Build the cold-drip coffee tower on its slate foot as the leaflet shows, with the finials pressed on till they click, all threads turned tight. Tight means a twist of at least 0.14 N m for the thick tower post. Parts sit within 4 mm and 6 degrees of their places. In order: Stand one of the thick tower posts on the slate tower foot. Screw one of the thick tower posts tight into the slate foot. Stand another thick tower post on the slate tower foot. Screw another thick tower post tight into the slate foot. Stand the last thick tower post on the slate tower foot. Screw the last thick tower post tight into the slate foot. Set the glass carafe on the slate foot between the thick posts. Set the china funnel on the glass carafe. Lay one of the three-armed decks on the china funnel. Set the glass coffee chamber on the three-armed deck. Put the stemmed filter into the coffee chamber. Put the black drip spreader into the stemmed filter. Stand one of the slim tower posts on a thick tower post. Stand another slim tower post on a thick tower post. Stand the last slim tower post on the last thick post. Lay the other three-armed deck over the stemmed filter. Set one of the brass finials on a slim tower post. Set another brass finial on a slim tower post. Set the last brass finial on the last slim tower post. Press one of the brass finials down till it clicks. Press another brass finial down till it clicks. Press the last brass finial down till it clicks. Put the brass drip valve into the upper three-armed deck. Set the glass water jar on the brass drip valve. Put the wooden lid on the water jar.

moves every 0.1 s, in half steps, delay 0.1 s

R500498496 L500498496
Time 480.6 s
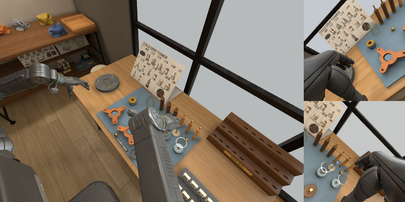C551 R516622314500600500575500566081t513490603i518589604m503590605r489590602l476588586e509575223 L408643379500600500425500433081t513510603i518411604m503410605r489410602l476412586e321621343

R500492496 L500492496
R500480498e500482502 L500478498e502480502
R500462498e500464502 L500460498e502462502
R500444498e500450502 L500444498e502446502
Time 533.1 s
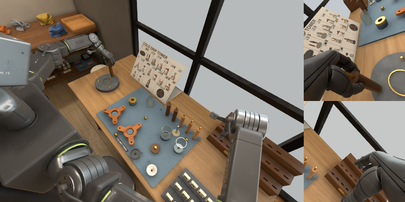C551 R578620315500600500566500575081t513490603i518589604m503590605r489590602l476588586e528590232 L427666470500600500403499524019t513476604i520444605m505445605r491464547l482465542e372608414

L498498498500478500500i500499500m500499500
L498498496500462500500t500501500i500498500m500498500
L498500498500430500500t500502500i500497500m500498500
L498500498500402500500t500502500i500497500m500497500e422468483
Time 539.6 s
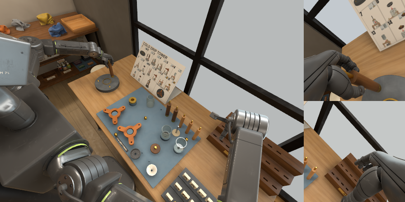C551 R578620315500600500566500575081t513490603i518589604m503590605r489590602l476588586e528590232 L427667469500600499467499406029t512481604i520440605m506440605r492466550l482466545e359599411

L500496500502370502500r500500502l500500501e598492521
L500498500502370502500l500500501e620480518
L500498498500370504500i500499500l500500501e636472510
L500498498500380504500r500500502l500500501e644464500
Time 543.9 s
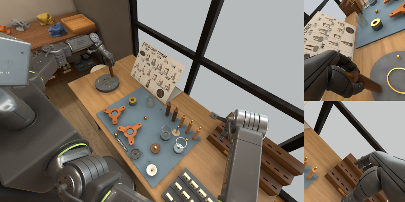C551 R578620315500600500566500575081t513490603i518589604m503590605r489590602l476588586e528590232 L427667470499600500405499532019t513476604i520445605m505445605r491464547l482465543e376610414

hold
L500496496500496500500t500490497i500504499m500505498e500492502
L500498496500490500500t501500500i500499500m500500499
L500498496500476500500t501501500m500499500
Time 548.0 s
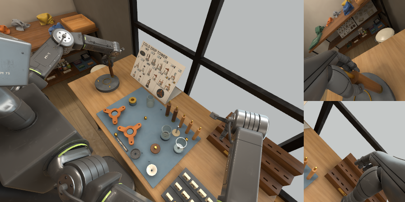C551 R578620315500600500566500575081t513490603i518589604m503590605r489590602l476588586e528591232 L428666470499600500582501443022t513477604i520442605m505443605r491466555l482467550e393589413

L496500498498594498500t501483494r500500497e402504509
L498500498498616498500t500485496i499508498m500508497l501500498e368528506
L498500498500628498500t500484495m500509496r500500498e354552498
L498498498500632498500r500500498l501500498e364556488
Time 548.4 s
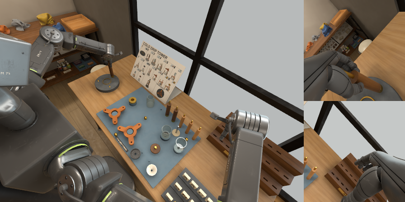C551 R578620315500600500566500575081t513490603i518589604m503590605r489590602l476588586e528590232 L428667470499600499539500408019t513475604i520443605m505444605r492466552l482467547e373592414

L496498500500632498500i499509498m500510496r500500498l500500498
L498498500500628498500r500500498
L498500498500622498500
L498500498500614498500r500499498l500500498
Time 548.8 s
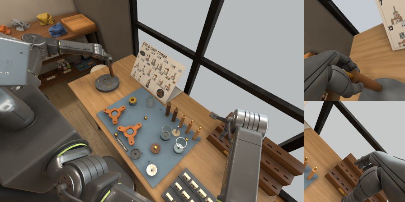C551 R578620315500600500566500575081t513490603i518589604m503590605r489590602l476588586e528591233 L427667470498600499462498408018t513475604i520444605m505444605r492466550l482467545e357597411

L498498500500608498500
L498498500500606498500
L498498500500610498500
L498498500500620496500r500499499l500499499
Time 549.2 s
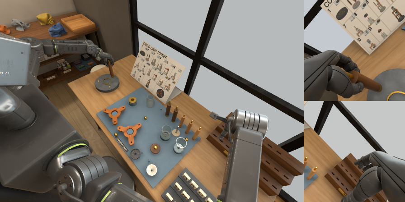C551 R578620315500600500566500575081t513490603i518589604m503590605r489590602l476588586e528591232 L427667470497600500410497457018t513475604i521444605m505444605r492466549l482467544e357602411

L500498498500620496500
L500498498498612496500
L500498498498584498500
L500498496500548498500m500509497r500499499l500499500
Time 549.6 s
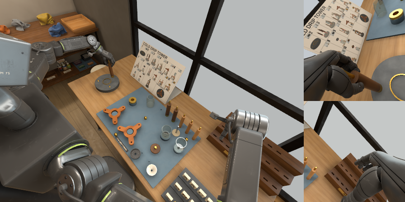C551 R578620315500600500566500575081t513490603i518589604m503590605r489590602l476588586e528591232 L427667470499600500401499516018t514475604i521444605m505444605r492465548l482466543e372609414

hold
hold
Lt499486496i498506498m500507498
Lt499490497i498505499m500506498
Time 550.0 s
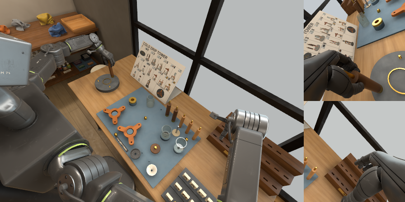C551 R578620315500600500566500575081t513490603i518589604m503590605r489590602l476588586e528591232 L427667470500600500405500530018t514475604i521444605m505445605r492464547l482465543e375609414

hold
hold
L500498496
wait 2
Li500504498m500505498
L498498496500498500500t500495499i500502499m500502499
L498498496500492500500t500501500i500499500m500499500
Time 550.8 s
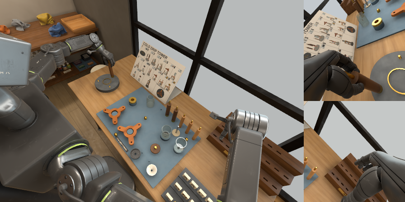C551 R578620315500600500566500575081t513490603i518589604m503590605r489590602l476588586e528591232 L427667470500600500404500529020t513476604i520444605m505445605r492464547l482465543e375609414

L498498496500478500500
L498498496500460500500t500501500i500498500m500498500
L498498496500430500500t500502500i500497500m500498500e424478489
L498498496500404500500m500498500
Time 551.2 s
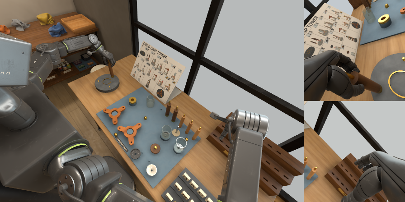C551 R578620315500600500566500575081t513490603i518589604m503590605r489590602l476588586e528591232 L427667470499600500400499508024t513479604i520442605m505442605r492464547l482465543e367607413

L498498496500388500500
L500496496502386496500t500501500m500499500r500500501l500500501
L502496496502390496500m500499500
L502496494502394496500
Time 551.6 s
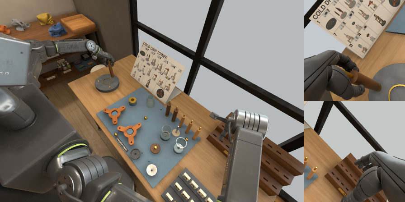C551 R578620315500600500566500575081t513490603i518589604m503590605r489590602l476588586e528590232 L427667470498600499417498444027t513480604i520440605m505440605r492464548l481465543e355601410

L502498496502390498500r500500501l500500501
L502498498504386498500
L502496502504380500500r500501501
L500496502504378500500
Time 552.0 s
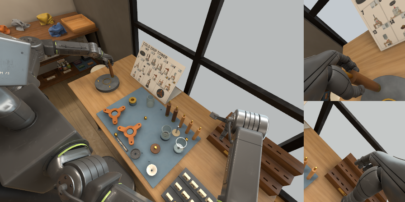C551 R578620315500600500566500575081t513490603i518589604m503590605r489590602l476588586e528590232 L428667469500600499470499405028t513480604i520440605m505439605r492464549l481465544e358599411

L500496500502378500500r500501501e586496521
L500498500502378502500t500501500r500500502l500500501e604486519
L500498500502378504500r500500503l501502503e626470514
L500498498500378504500e642462506
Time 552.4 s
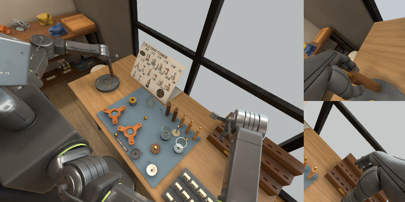C551 R578620315500600500566500575081t513490603i518589604m503590605r489590602l476588586e528591232 L428667470501600499541499409028t512481604i520440605m505440605r492465551l481466545e373597414

L498496498500384504500l500500502e648458494
L498496498500396504500r500500502l500500501e644466482
L500490500502424502500l500500501e612478480
L502490500502456500500l500500501e570490485
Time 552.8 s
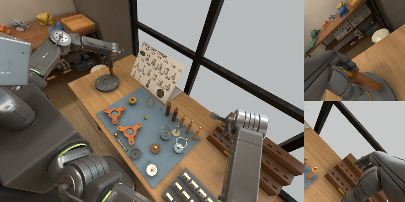C551 R578620315500600500566500575081t513490603i518589604m503590605r489590602l476588586e528591232 L428667469500600500587500450029t512481604i520440605m505440605r492465553l482467548e396591413

Lr500500501l500500501
Ll500500501
Lr500501501
Lr500501501l501501501
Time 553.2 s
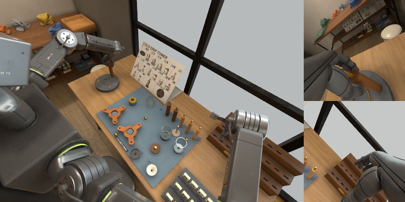C551 R578620315500600500566500575081t513490603i518589604m503590605r489590602l476588586e528591232 L428667470500600500590500457029t512481604i520440605m505440605r492466555l482467549e399590412

Ll501501501
hold
L496498500
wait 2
L498500500
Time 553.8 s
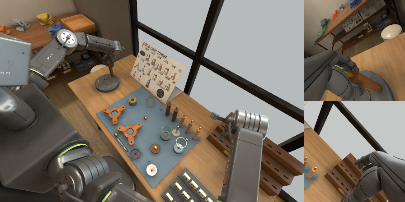C551 R578620315500600500566500575081t513490603i518589604m503590605r489590602l476588586e528591232 L428667470500600500590500457029t512481604i520440605m505440605r492466555l482468550e399590412

hold
hold
Lt500498500i500502500m500503500
Lt500496500i500504500m500505500
Lm500505500
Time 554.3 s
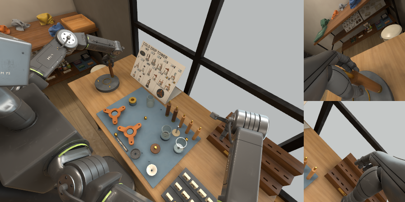C551 R578620315500600500566500575081t513490603i518589604m503590605r489590602l476588586e528591232 L428667470500600500590500457025t513479604i520442605m505442605r492466555l482468550e400590412

Lt500497500i500504500m500501500
Lt500497500i500499500
Li500502500m500503499
Lt501488497i499507498m500509497r500500498l500499499
Lt502483495i499510497m500511496l500500498
L498498498500506500500t502483494r500500497
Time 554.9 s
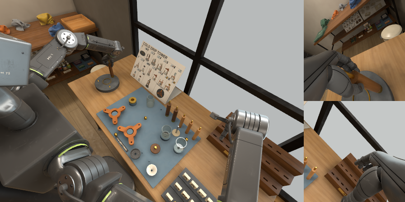C551 R578620315500600500566500575081t513490603i518589604m503590605r489590602l476588586e528591232 L428667470500600500590500457019t513476604i520444605m505444605r492466554l482467549e400590412

L498498498500524500500t502482494i499510497m500511496l501500498
L496498498500548500500t501483494r500500498l501500498
L496500498500582500500r500500498e422484511
L496500498500608500500r500500498l500500498e380506514
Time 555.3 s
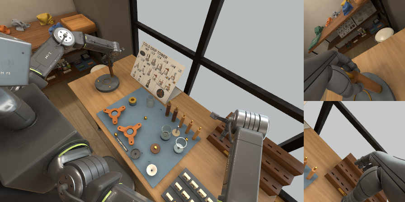C551 R578620315500600500566500575081t513490603i518589604m503590605r489590602l476588586e528591232 L428667470499600500577500436019t513476604i520445605m505445605r492466551l483467546e393587413

L498500496498624498500t502480493i498510497m499511496r499500498l500500498e354530510
L498500498498630498500t502478492i498512497m499513495r499500498e348554500
L498498498500632498500t502476491i498513496m499514494r500499498l500499498e362556490
L496498498502628498500r500499498
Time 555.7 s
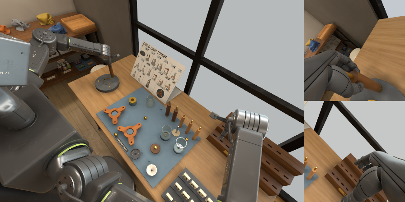C551 R578619315500600500566500575081t513490603i518589604m503590605r489590602l476588586e528591232 L428667470499600499511499401018t513475604i520444605m504445605r492466549l482467544e368594413

L498498498502612498500
L498498498500594498500r500499499l500499499
L498498500500576498500
L498498500500562498500
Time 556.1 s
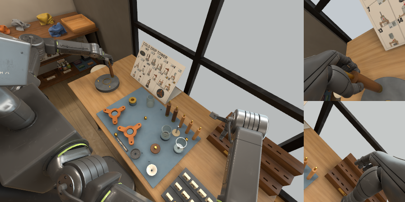C551 R578620315500600500566500575081t513490603i518589604m503590605r489590602l476588586e528590232 L428667470499600500452499412018t513475604i520445605m504445605r492465547l482466543e357597411

L498498498500554498500
L498498498500552498500
L498498498500548498500t500483495i498509498m501509497r499499499l500499500
L498498498500544498500
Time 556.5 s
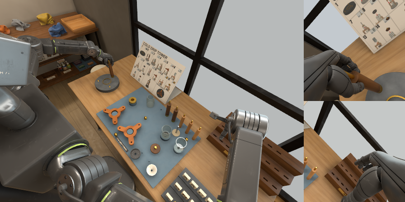C551 R578620315500600500566500575081t513490603i518589604m503590605r489590602l476588586e528591232 L427667470500600500425500434018t515476604i520444605m504446605r491464547l482465543e355598410

L498498498500540500500t498483494
L500498498500538500500t497482493i499511497
L500498496502538500500t497479492i499512496m500510495e510510506
L500498496502538500500t497477491i498513496m500511495
